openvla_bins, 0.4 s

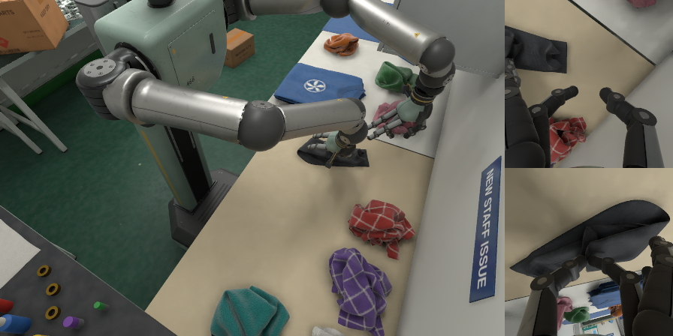R 294 -58 971, 7 19 98, -88 -46 15, 0, tips 0 -12 144, 23 85 142, 0 6 144, -23 84 142. L 481 -110 878, 4 58 81, 100 0 -5, 29, tips 0 24 145, 23 -100 132, 0 -23 147, -23 -102 129. Base. Camera 1592, -4 -59 -81

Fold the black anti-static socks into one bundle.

129 128 128 128 128 128 43 128 123 129 128 135 123 128 135 129 128 137 121 128 128 128 128 128 128 60 128 128 128 128 128 128 128 128 128 128 128 128 128 128 128
